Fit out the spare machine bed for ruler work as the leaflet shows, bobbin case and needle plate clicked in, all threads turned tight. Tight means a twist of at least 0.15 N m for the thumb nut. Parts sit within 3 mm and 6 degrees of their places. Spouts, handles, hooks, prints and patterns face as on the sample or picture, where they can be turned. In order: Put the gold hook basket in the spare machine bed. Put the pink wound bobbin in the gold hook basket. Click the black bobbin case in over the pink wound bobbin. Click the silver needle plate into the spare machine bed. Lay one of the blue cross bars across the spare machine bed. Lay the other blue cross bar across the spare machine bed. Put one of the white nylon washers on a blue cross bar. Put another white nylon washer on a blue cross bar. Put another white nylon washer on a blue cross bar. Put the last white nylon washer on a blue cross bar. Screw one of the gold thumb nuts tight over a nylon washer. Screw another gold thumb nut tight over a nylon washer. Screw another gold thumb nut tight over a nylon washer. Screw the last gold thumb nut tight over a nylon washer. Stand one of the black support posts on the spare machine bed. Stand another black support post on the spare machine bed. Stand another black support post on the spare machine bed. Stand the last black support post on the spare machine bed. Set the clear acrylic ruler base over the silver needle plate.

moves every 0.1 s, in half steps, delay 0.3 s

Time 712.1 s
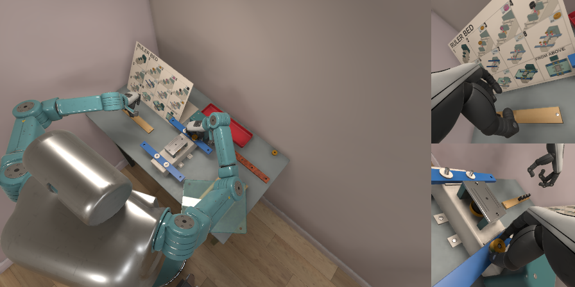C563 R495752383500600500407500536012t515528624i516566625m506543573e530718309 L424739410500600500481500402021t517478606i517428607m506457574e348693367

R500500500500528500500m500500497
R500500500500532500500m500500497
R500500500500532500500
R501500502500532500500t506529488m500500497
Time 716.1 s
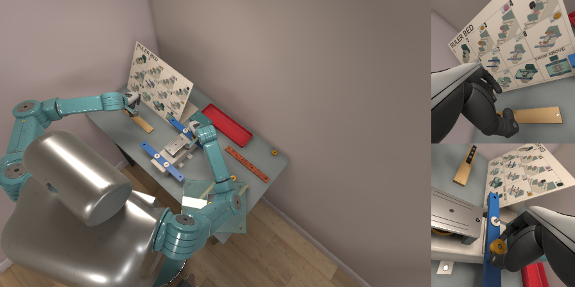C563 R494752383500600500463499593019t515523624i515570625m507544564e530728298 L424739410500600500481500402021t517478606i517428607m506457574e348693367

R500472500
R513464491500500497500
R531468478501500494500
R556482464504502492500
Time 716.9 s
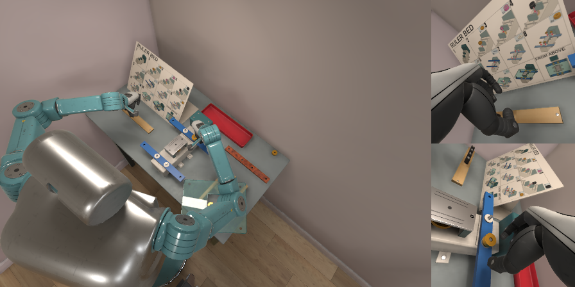C563 R503746377504600503464499593025t515518624i515575625m507544574e538725291 L424739410500600500481500402021t517478606i517428607m506457574e348693367

R607524476503502488500
R609526482505502486500
R609526487505502486500
R607524491503502488500
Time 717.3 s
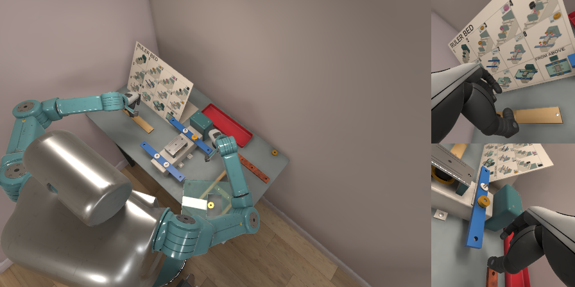C563 R522749371512599505465500594025t515518624i515575625m507544574e545722281 L424739410500600500481500402021t517478606i517428607m506457574e348693367

R608524495503502488500
R609526500505502486500
R610526504505502486500
R609524507505502486500
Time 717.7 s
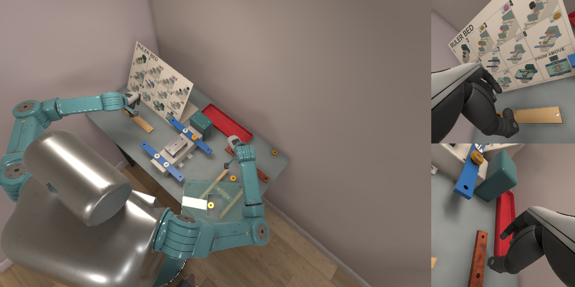C563 R546754368521597508466500594025t515518624i515575625m507544574e551717272 L424739410500600500481500402021t517478606i517428607m506457574e348693367

R609524510505502486500
R602524514505502486500
R593522516503502488500
R576518516503502490500
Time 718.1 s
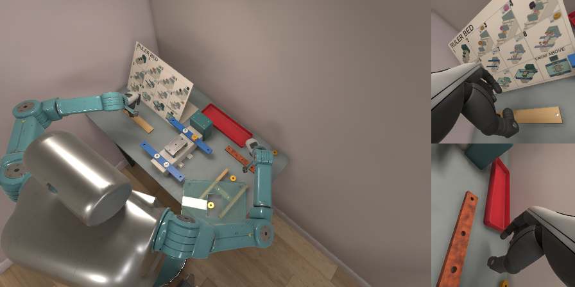C563 R569759368530595510467500594025t515518624i515575625m507544574e553715271 L424739410500600500481500402021t517478606i517428607m506457574e348693367

R557512513501500492500
R536508508501500494500
hold
hold
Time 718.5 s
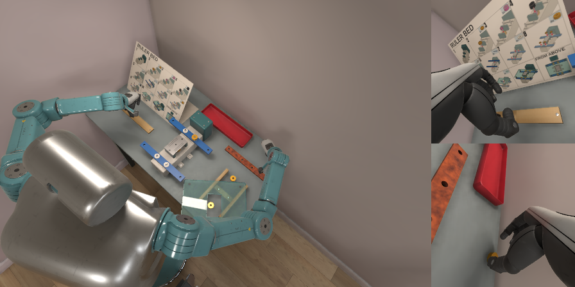C563 R589764371537592513468500595025t515518624i515575625m507544574e553714278 L424739410500600500481500402021t517478606i517428607m506457574e348693367

hold
R501502502
R505512506
R510522510502498499500
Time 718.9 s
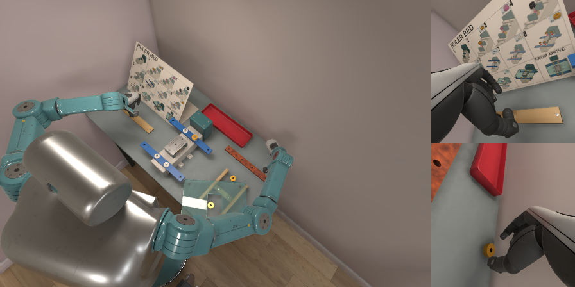C563 R594765372540591513468500595025t515518624i515575625m507544574e552713282 L424739410500600500481500402021t517478606i517428607m506457574e348693367

R513528511
R514530509
R510526507
R508518504
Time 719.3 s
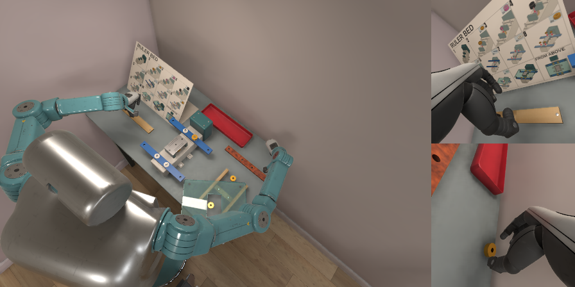C563 R596768374540591514468500595025t515518624i515575625m507544574e551713285 L424739410500600500481500402021t517478606i517428607m506457574e348693367

R506510501
hold
hold
hold
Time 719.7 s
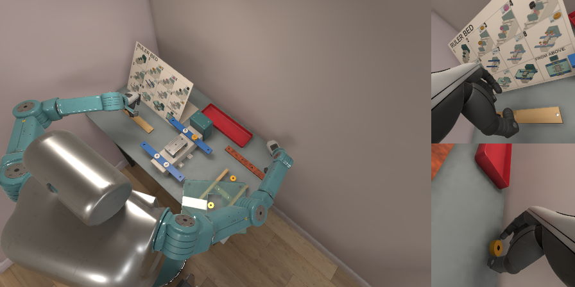C563 R597772375540591514467500595025t515518624i515575625m507544574e549713289 L424739410500600500481500402021t517478606i517428607m506457574e348693367

Rt500505500i500496500
hold
Ri500496500
Rt500503500i500496500
Rt500503500i500496500
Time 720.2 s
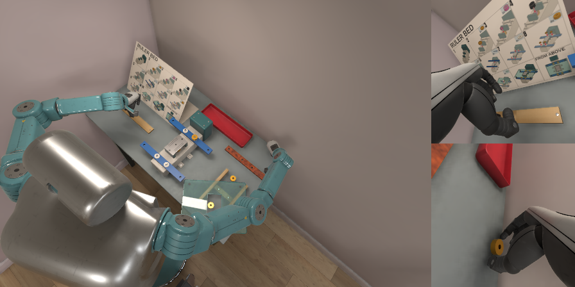C563 R598773375540591514467500595024t515519624i515574625m507544574e549713290 L424739410500600500481500402021t517478606i517428607m506457574e348693367

Rt500503500i500496500
Rt500503500i500496500
Rt500504500i500496500
Rt501500500i500499500
